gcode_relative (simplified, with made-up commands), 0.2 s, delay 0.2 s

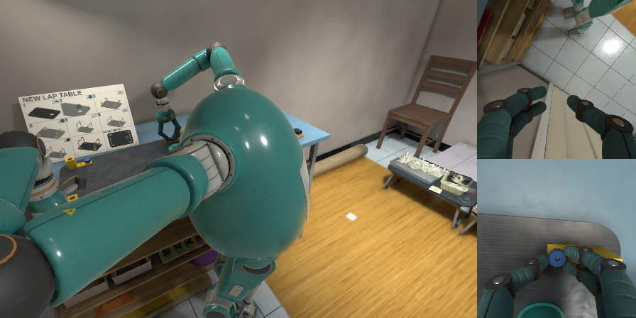R 379 -421 891, -5 -6 -100, -68 -73 8, 18, tips 0 -18 145, 12 18 146, -12 15 147. L 307 316 1016, 0 -1 -100, -94 34 -1, 27, tips 0 23 145, 12 -21 147, -12 -21 147. Base. Camera -116 626 1466, 13 -83 -54, -99 -15 -1

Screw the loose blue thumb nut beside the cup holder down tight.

T1 G91 G1 X-0.5 Y-0.9 Z3.3 A1.3 B0.7 C23.4 S25.5
T1 M100 (middle) 0.0 2.5 0.0
